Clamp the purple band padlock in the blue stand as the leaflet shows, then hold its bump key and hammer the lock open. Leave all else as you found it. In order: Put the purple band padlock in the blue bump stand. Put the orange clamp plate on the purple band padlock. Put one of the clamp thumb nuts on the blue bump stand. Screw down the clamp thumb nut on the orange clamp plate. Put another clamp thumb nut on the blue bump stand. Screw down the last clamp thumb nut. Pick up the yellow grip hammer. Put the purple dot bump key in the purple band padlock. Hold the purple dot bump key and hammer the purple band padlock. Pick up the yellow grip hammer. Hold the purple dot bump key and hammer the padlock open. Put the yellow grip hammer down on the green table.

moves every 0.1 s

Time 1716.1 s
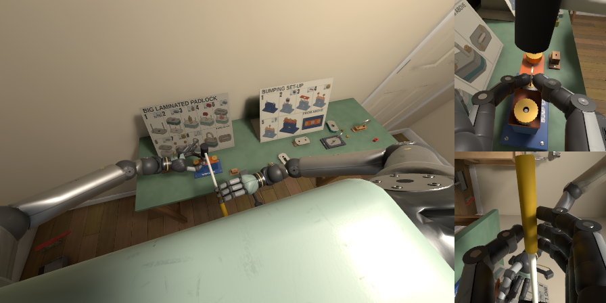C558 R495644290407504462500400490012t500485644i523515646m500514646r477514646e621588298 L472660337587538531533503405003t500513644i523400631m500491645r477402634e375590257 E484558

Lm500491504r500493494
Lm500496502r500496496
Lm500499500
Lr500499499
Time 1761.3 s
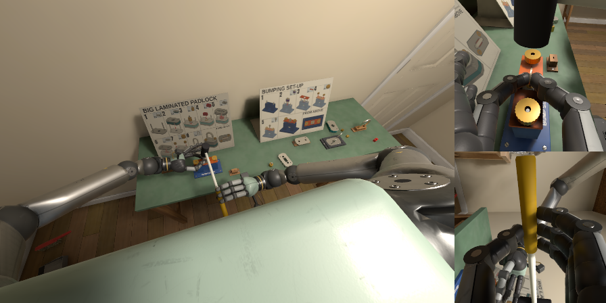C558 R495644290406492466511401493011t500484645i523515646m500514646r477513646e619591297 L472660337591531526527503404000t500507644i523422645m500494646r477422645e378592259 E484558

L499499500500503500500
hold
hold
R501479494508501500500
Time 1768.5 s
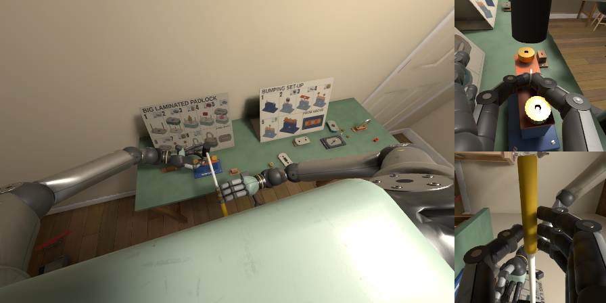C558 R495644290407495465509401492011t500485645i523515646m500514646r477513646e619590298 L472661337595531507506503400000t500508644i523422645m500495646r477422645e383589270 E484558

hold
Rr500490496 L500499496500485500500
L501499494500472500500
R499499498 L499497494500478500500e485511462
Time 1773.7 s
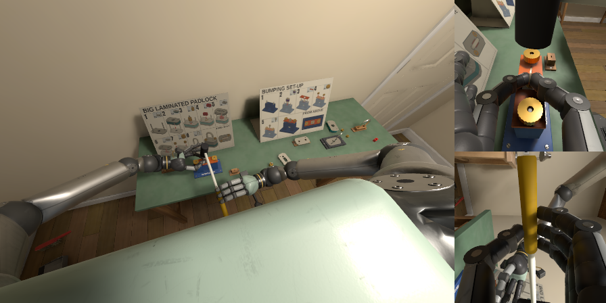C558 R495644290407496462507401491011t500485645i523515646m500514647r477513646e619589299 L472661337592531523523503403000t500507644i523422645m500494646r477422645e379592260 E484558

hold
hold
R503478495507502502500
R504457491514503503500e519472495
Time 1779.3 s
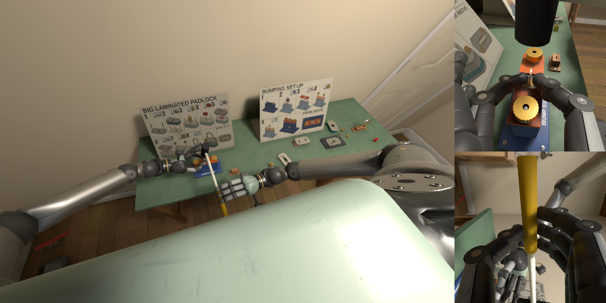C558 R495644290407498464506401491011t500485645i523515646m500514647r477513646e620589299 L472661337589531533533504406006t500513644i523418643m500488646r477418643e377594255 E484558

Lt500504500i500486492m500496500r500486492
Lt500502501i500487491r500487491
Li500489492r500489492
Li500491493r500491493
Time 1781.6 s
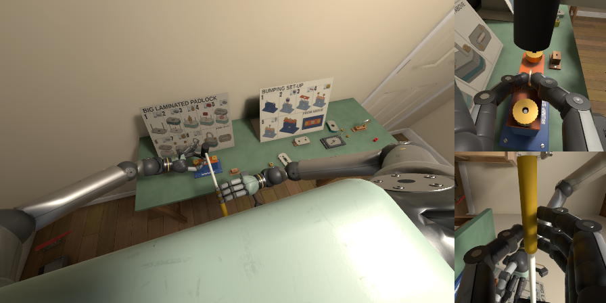C558 R495644290407498464506401491011t500485645i523515646m500514647r477513646e620589299 L472661337587536532533504406000t500509645i523402634m500492646r477402633e376592256 E484558

Lt500496499m500504499
Li500498498r500498498
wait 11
L500499499
hold
hold
L500498499
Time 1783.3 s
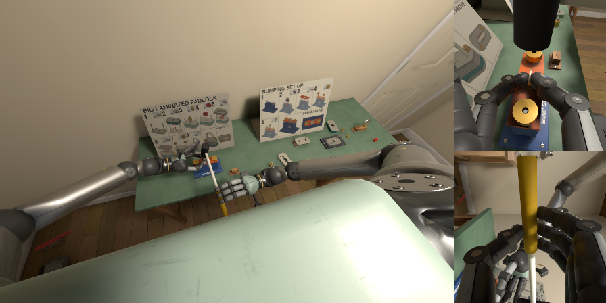C558 R495644290407498464506401491011t500485645i523515646m500514647r477513646e620589299 L472661337587536532533504406000t500508645i523406636m500492647r477406636e376592256 E484558

L500497499
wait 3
L500498499
hold
L500498499
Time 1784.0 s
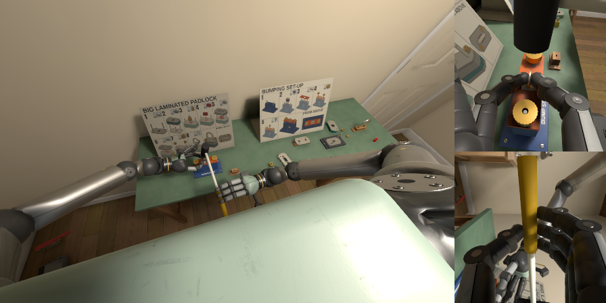C558 R495644290407498464506401491011t500485645i523515646m500514647r477513646e620589299 L472660337587537532533504406000t500508645i523406636m500492647r477406636e376592256 E484558

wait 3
Lt500499499i500498498m500502499r500498498
Lt500501500i500499500m500501500r500499500
Lm500499500
hold
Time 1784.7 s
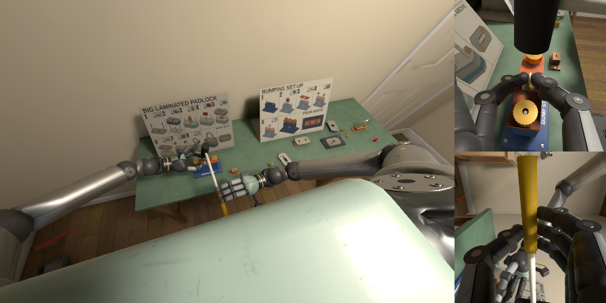C558 R495644290407498464506401491011t500485645i523515646m500514647r477513646e620589299 L472660337587536532533504406001t500509645i523406636m500491647r477406636e376592256 E484558

Lt500501500i500500501m500498500r500500501
Lt500502500i500502502r500502502
Lt500506500i500501500m500495500r500501500
Lt500506500i500495496r500495496
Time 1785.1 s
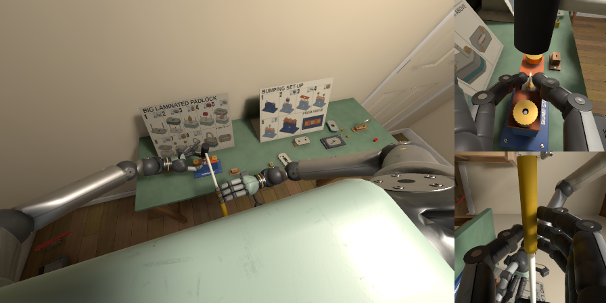C558 R495644290407498464506401491011t500485645i523515646m500514647r477513646e620589299 L472660337587536532533504406007t500513645i523407637m500488647r477407637e376592256 E484558

Li500492494r500492494
Li500493494r500493494
Li500496496r500496496
Li500496497r500496497
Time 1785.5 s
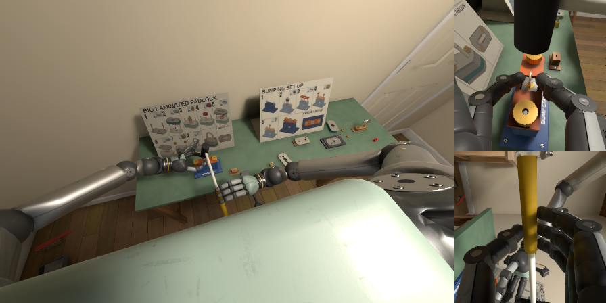C558 R495644290407498464506401491011t500485645i523515646m500514647r477513646e620589299 L472660337587536532533504406012t500516645i523402633m500486647r477402633e376592256 E484558

L500500499
L500502499
L500502499
L500501499
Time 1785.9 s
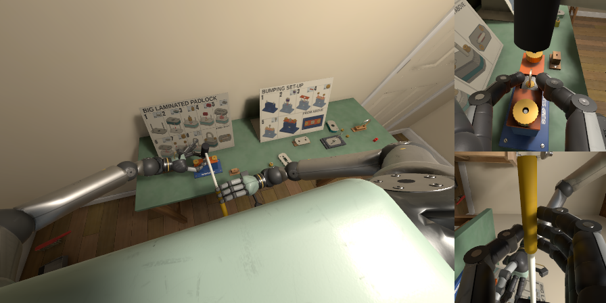C558 R495644290407498464506401491011t500485645i523515646m500514647r477513646e620589299 L472661337587536532533504406012t500516645i523397629m500486647r477397629e376592256 E484558

hold
hold
L500499498500499501500
hold
hold
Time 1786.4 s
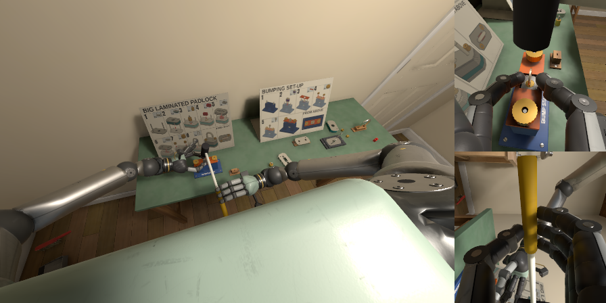C558 R495644290407498464506401491011t500485645i523515646m500514647r477513646e620589299 L472661337587537533534504406012t500516645i523397629m500486647r477397629e376592255 E484558

hold
L500499499500501500500
L500499500
hold
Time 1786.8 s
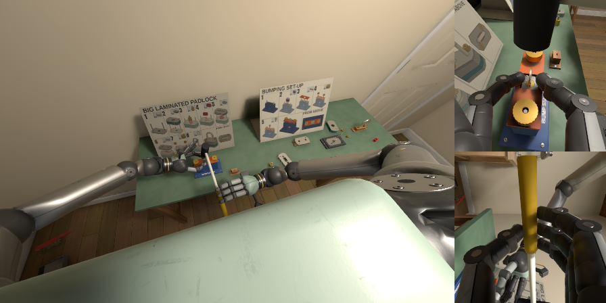C558 R495644290407498464506401491011t500485645i523515646m500514647r477513646e620589299 L472661337587537532533504406012t500516645i523397629m500486647r477397629e376592256 E484558

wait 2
Lt500495500m500504500
Lt500494500m500506500
Lt500494500
Lt500494499m500506499
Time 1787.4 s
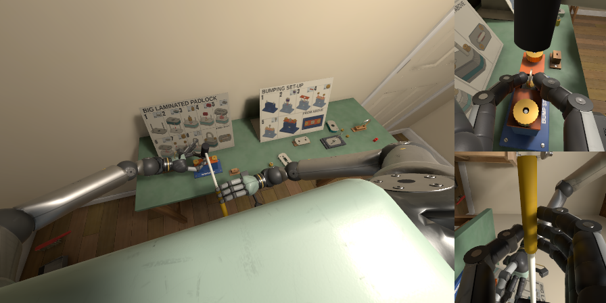C558 R495644290407498464506401491011t500485645i523515646m500514647r477513646e620589299 L472661337587537532533504406003t500511646i523397629m500490647r477397629e376592256 E484558

Lt500498499m500502499
Lt500495498i500503502m500506497r500503502
Li500506505m500507497r500506505
Li500506505r500506505
Li500506505m500506498r500506505
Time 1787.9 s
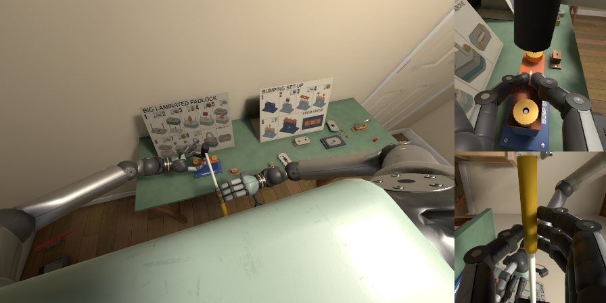C558 R495644290407498464506401491011t500485645i523515646m500514647r477513646e620589299 L472661337587537532533504406000t500509645i523402633m500493646r477402633e376592256 E484558

Li500506505r500506505
Li500507505r500507505
hold
hold
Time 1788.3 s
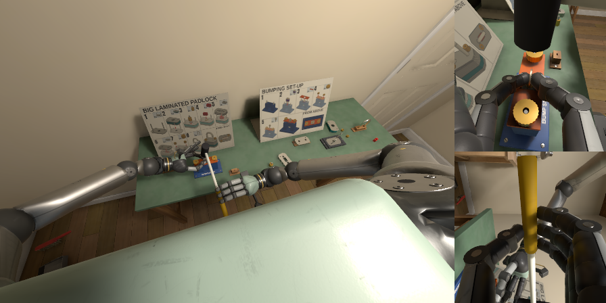C558 R495644290407498464506401491011t500485645i523515646m500514647r477513646e620589299 L472661337587537532533504406000t500509645i523410639m500493646r477410639e376592256 E484558

Li500503501r500503502
hold
Li500502501r500502501
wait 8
L500498499
hold
hold
hold
L500498499
hold
hold
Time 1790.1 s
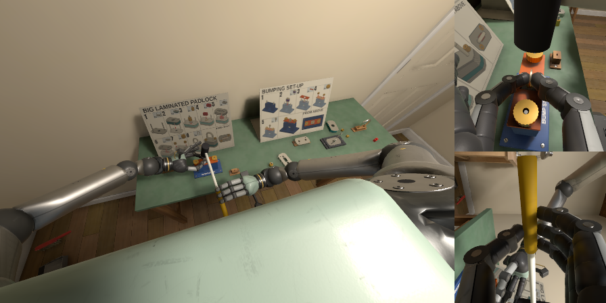C558 R495643290407498464506401491011t500485645i523515646m500514647r477513646e620589299 L472660337587537532533504406000t500509645i523413640m500493646r477413640e376592256 E484558

L500497499
hold
hold
L500498498
hold
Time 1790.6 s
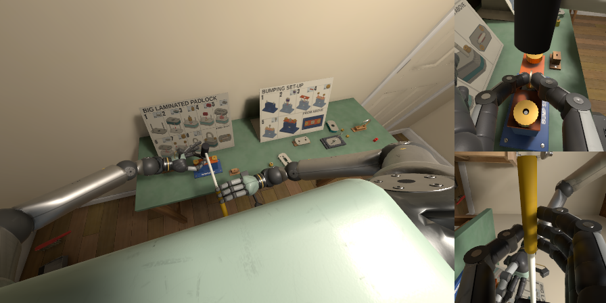C558 R495644290407498464506401491011t500485645i523515646m500514647r477513646e620589299 L472660337587537532533504406000t500509645i523413640m500493646r477413640e376592256 E484558

hold
L500499499t500497499m500504498r500501500
Lt500499500m500501500r500501500
Lt500501500m500499500r500499500
Lr500499500
Lt500501500m500499500
Lt500501500m500499500
Lt500504500m500497500
Lt500505500i500495497m500495500r500495497
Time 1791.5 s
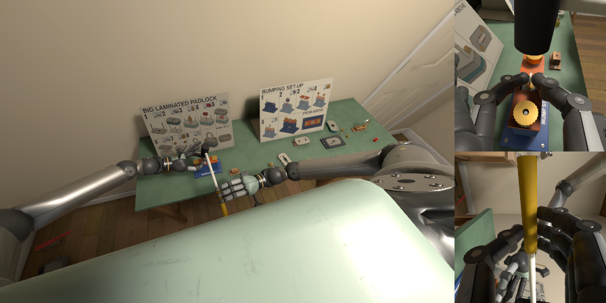C558 R495644290407498464506401491011t500485645i523515646m500514647r477513646e620589299 L472660337587537532533504406003t500511645i523413640m500491647r477412640e376592256 E484558

Lt500505500i500490493r500490493
Li500489492r500489492
Li500491493r500491493
Li500494495m500499500r500494495
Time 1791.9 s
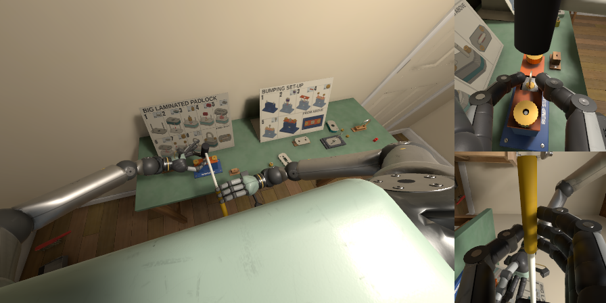C558 R495644290407498464506401491011t500485645i523515646m500514647r477513646e620589299 L472660337587537532533504406011t500516645i523402633m500486647r477402633e376592256 E484558

Li500496497r500496497
L500501499i500497498
L500503499r500499499
hold
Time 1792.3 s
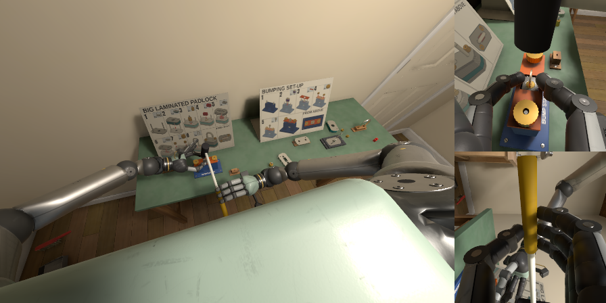C558 R495644290407498464506401491011t500485645i523515646m500514647r477513646e620589299 L472661337587537532533504406012t500516645i523397629m500486647r477398630e376592256 E484558

hold
Lr500497498
hold
Lr500498498
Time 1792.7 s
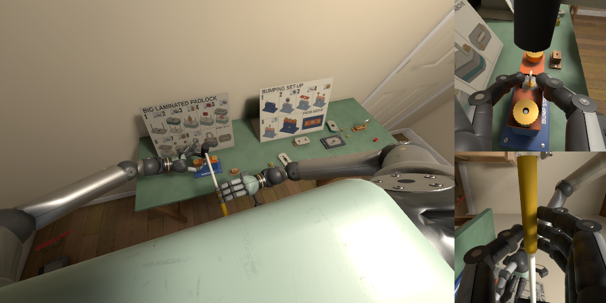C558 R495644290407498464506401491011t500485645i523515646m500514647r477513646e620589299 L472661337587537532533504406012t500516645i523398629m500486647r477398630e376592256 E484558

L499499498
hold
hold
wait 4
Lt500496500m500504500
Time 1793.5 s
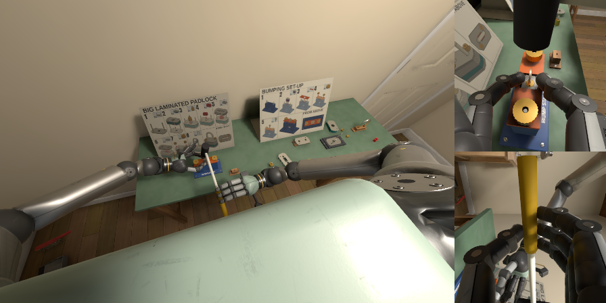C558 R495644290407498464506401491011t500485645i523515646m500514647r477513646e620589299 L472661337587537532533504406012t500516645i523398629m500486647r477397629e376592256 E484558

Lt500494500m500506500
hold
Lt500494500m500506500
Lt500494500m500506500
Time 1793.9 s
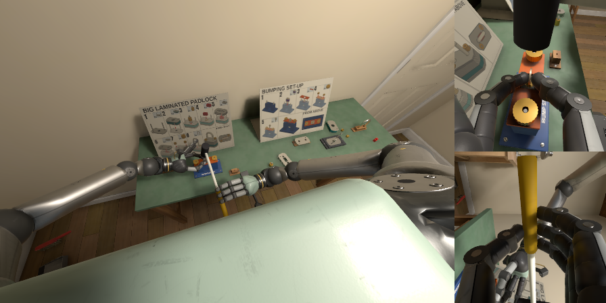C558 R495644290407498464506401491011t500485645i523515646m500514647r477513646e620589299 L472661337587537532533504406000t500510645i523398629m500492647r477397629e376592256 E484558

Lt500497499m500505498r500501501
Lt500495497i500503503m500509495r500505504
L501499499t500493496i500506505m500512494r500506505
Li500506505m500511494r500506505
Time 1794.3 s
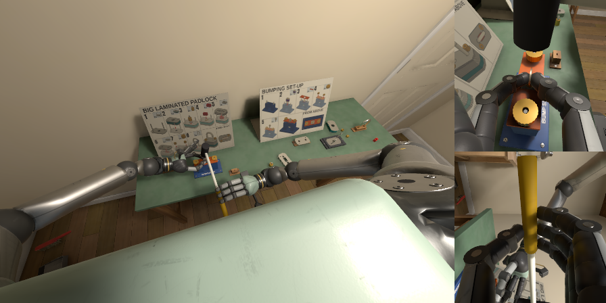C558 R495644290407498464506401491011t500485645i523515646m500514647r477513646e620589299 L472661337587537532533504406000t500508645i523401633m500493647r477402633e376592256 E484558

Lt500492497i500506505m500512495r500506505
Lt500493497i500506505r500506505
Li500507505r500507505
Lr500507504
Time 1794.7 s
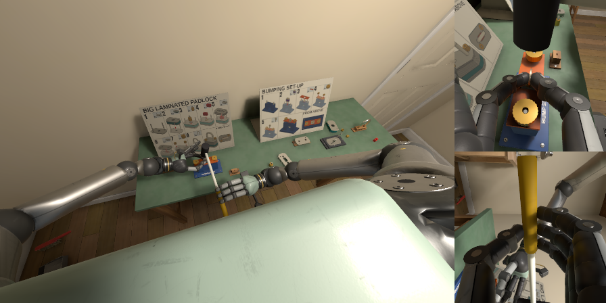C558 R495643290407498464506401491011t500485645i523515646m500514647r477513646e620589299 L472661337587537532533504406000t500508645i523409639m500493647r477409638e376592256 E484558

Lr500506504
Li500504502r500506504
Li500504502r500506504
Li500505503r500503501
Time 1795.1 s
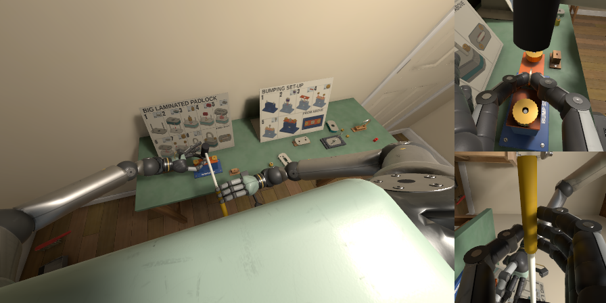C558 R495644290407498464506401491011t500485645i523515646m500514647r477513646e620589299 L472661337587537532533504406000t500508645i523414641m500493647r477416643e376592256 E484558

Li500505503
hold
Lr500503501
Li500501500r500505502
hold
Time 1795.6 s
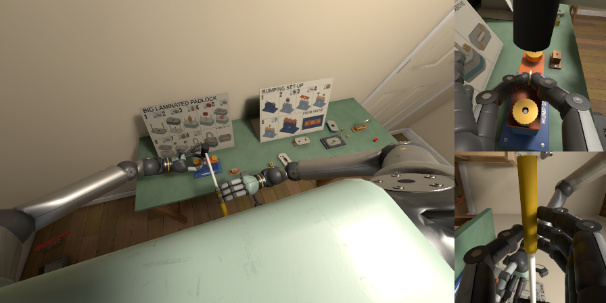C558 R495644290407498464506401491011t500485645i523515646m500514647r477513646e620589299 L472661337587537532533504406000t500508645i523418644m500493647r477419644e376592256 E484558

hold
Li500503501r500502501
L500498499
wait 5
L500497499
hold
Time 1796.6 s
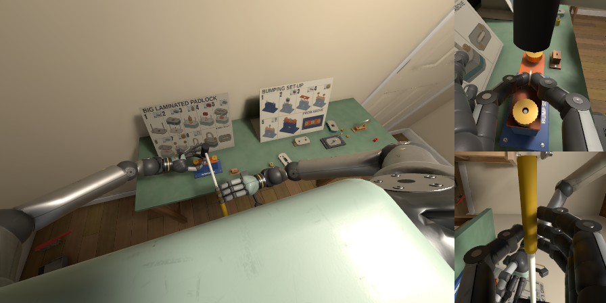C558 R495643290407498464506401491011t500485645i523515646m500514647r477513646e620589299 L472661337587537532533504406000t500508645i523421645m500493647r477423645e376592256 E484558

hold
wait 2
L500497499
hold
hold
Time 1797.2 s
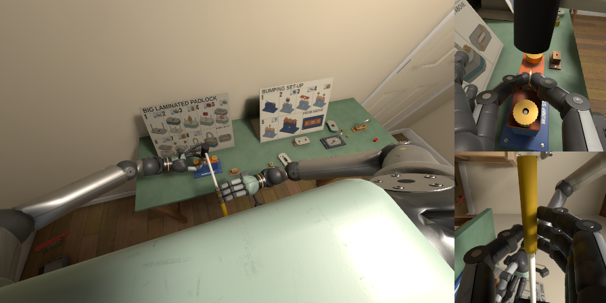C558 R495644290407498464506401491011t500485645i523515646m500514647r477513646e620589299 L472660337587537532533504406000t500508645i523421645m500493647r477423645e376592256 E484558

hold
Lt500496498m500506497
Lt500501500m500501500
Lm500499500
hold
L500500498t500501500m500499500
Lm500499500
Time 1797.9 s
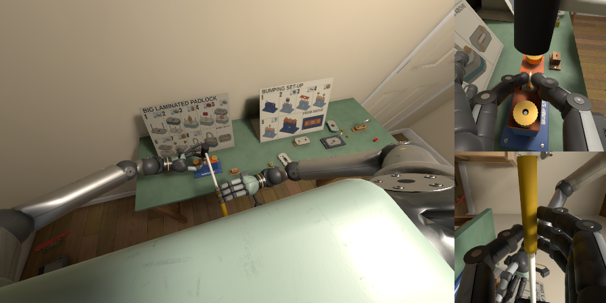C558 R495644290407498464506401491011t500485645i523515646m500514647r477513646e620589299 L472660337587537532533504406001t500510645i523421645m500491647r477423645e376592256 E484558

Lt500505500i500498499m500495500r500498499
Lt500506500i500488493m500494499r500488494
Lt500505500i500484491r500483491
Li500484490r500484490
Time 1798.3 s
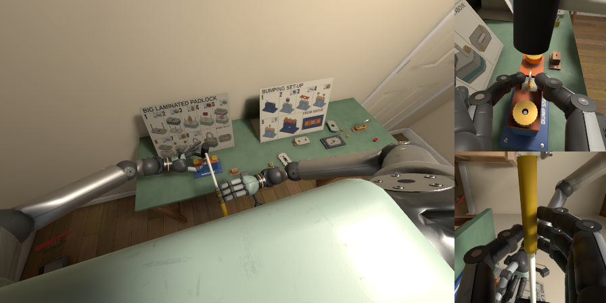C558 R495644290407498464506401491011t500485645i523515646m500514647r477513646e620589299 L472660337587537532533504406011t500515645i523409638m500486646r477409639e376592256 E484558

Rt500522489r500488494 Li500487491m500499500r500487491
Li500492493r500491493
Li500495496r500494495
hold
hold
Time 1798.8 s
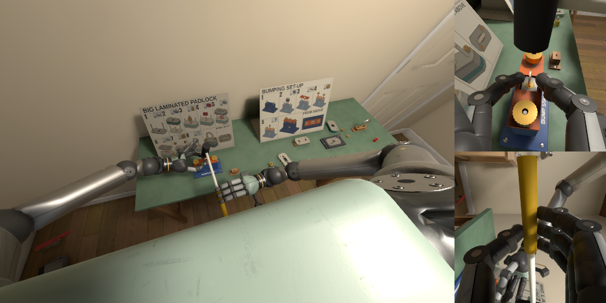C558 R495644290407498464506401491011t500485645i523515646m500514647r477513646e620589299 L472660337587537532533504406012t500516645i523398629m500485646r477400631e376592256 E484558

Lr500498498
hold
Lr500497497
Li500500499
hold
Li500499499
L500500499
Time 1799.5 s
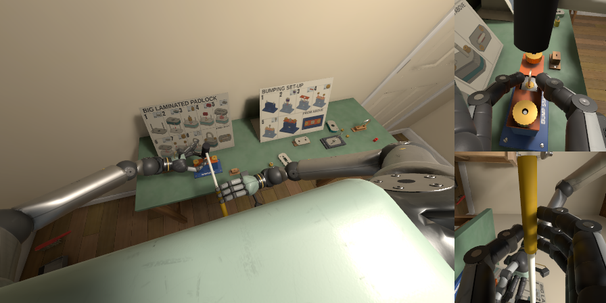C558 R495644290407498464506401491011t500485645i523515646m500514647r477513646e620589299 L472660337587537532533504406012t500516645i523401632m500485646r477400631e376592256 E484558

Li500497498
Li500497497
Li500498498
Rr500489496
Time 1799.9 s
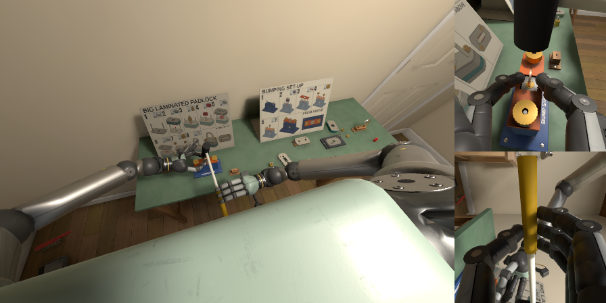C558 R495644290407498464506401491011t500485645i523515646m500514647r477513646e620589299 L472660337587537532533504406012t500516645i523398630m500485646r477400631e376592256 E484558

hold
L499500499501499496500
L498501499501499493500
L498501498501500495500
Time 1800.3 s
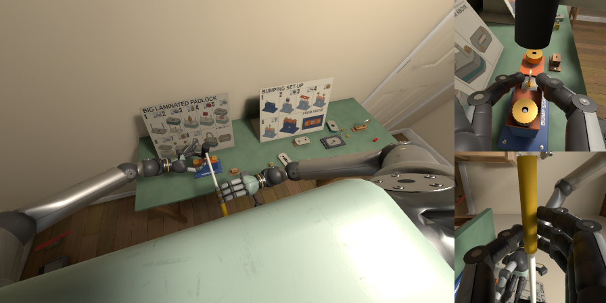C558 R495644290407498464506401491011t500485645i523515646m500514647r477513646e620589299 L472660337589533533534503406012t500516645i523398629m500485646r477400631e377594255 E484558

hold
hold
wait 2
L501500499
hold
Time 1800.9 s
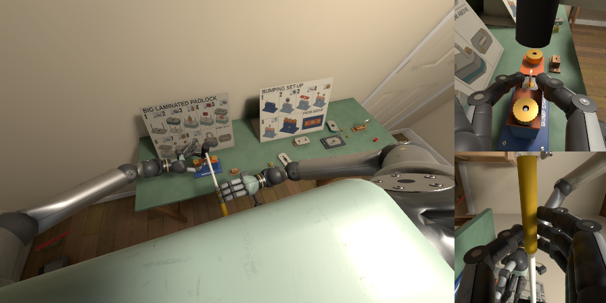C558 R495644290407498464506401491011t500485645i523515646m500514647r477513646e620589299 L472660337589531533534503406012t500516645i523398629m500485646r477400631e377594254 E484558

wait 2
Lt500496500m500503500r500498498
Lt500495500m500505500
Lt500495500
Lt500495500m500505500
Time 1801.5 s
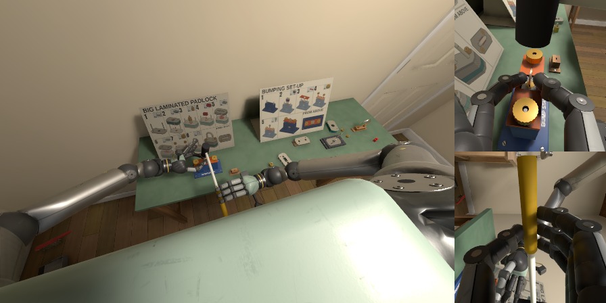C558 R495644290407498464506401491011t500485645i523515646m500514647r477513646e620589299 L472660337589531533534503406005t500512645i523398629m500489647r477400632e377594254 E484558

Lt500495500m500505500
Lt500495500m500505500
Lt500496498m500505498
Lt500489494i500504504m500517491r500500499
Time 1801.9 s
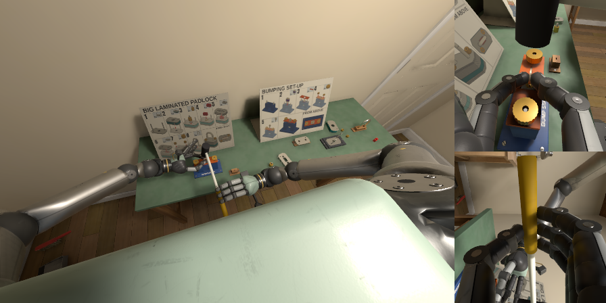C558 R495644290407498464506401491011t500485645i523515646m500514647r477513646e620589299 L472660337589531533534503406000t500509645i523398629m500492647r477400632e377594255 E484558

Lt500481489i500506505m500528482r500503502
Lt500479487i500506505m500531479r500505504
Lt500479488i500506505m500531480r500505503
Li500506505r500503502
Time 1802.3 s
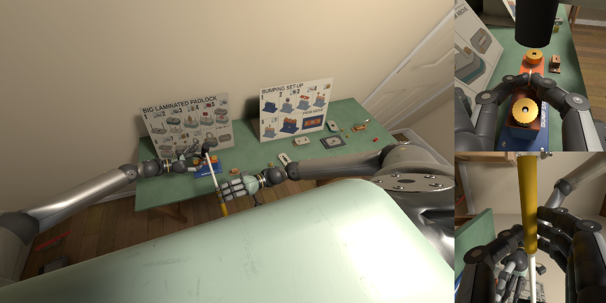C558 R495644290407497464506401491011t500485645i523515646m500514647r477513646e620589299 L472661337589531533534503406000t500507644i523404634m500494646r477409638e377595254 E484558

Li500507505r500502501
hold
hold
Li500504502r500497498
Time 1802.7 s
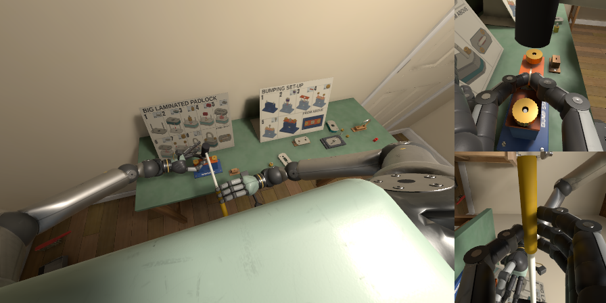C558 R495644290407498464506401491011t500485645i523515646m500514647r477513646e620589299 L472661337589531533534503406000t500507644i523411640m500494646r477415643e377595255 E484558

Li500505503
hold
Li500505503
hold
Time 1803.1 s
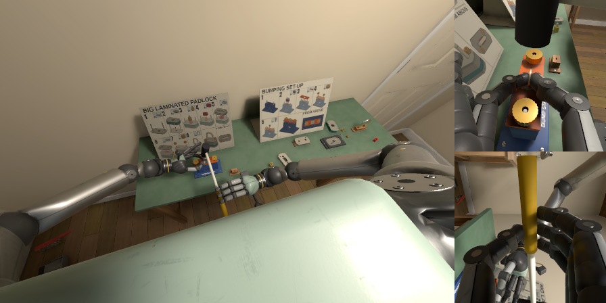C558 R495644290407498464506401491011t500485645i523515646m500514647r477513646e620589299 L472661337589531533534503406000t500507644i523416643m500494646r477415642e377595255 E484558

hold
L500502499
L500505499
L500506498
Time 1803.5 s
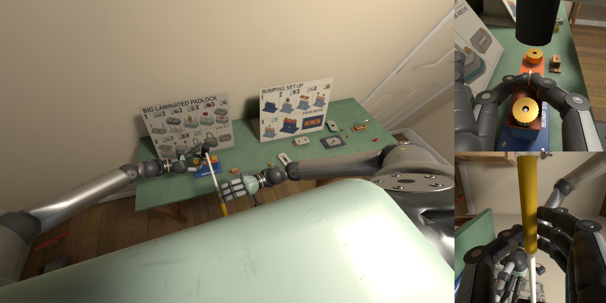C558 R495644291407498464506401491011t500485645i523515646m500514647r477513646e620589299 L472661337589531533534503406000t500507644i523418644m500494646r477415642e378595255 E484558

L500504498500500500500
hold
hold
L500502498
L500500498
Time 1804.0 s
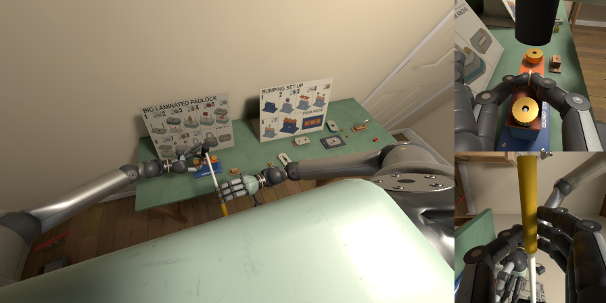C558 R495644291407498464506401491011t500485645i523515646m500514647r477513646e620589299 L472661337589530533534503406000t500507644i523418644m500494646r477415642e378595255 E484558

hold
hold
hold
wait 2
L500500499500503500500
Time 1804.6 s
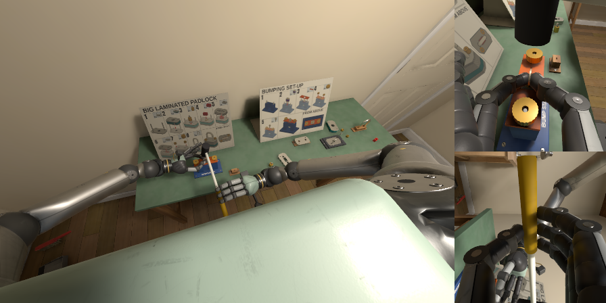C558 R495643291407498464506401491011t500485645i523515646m500514647r477513646e620589299 L472661337589531533534503406000t500507644i523418644m500494646r477414642e377595255 E484558

L500500500500506500500
hold
hold
hold
